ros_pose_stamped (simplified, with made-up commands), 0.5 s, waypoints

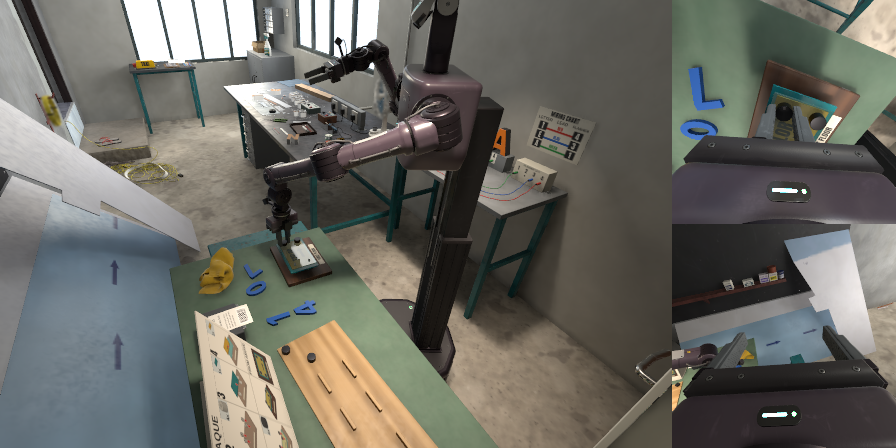R 451 -313 588, 93 23 -29, 23 -97 -2, 110. L 536 47 71, 0 0 -100, -76 -66 0, 23. Base. Camera 334 1091 878, 0 -82 -57, -100 -2 2
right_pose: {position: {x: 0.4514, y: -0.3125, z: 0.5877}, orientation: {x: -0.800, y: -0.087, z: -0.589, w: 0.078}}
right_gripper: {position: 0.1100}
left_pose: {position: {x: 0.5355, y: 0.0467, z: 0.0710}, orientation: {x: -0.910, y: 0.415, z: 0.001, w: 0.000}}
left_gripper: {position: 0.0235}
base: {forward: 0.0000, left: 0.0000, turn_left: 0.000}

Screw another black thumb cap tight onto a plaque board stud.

right_pose: {position: {x: 0.4513, y: -0.3127, z: 0.5877}, orientation: {x: -0.800, y: -0.087, z: -0.588, w: 0.077}}
left_pose: {position: {x: 0.5347, y: 0.0464, z: 0.0702}, orientation: {x: -0.678, y: 0.735, z: 0.001, w: 0.001}}
left_gripper: {position: 0.0385}
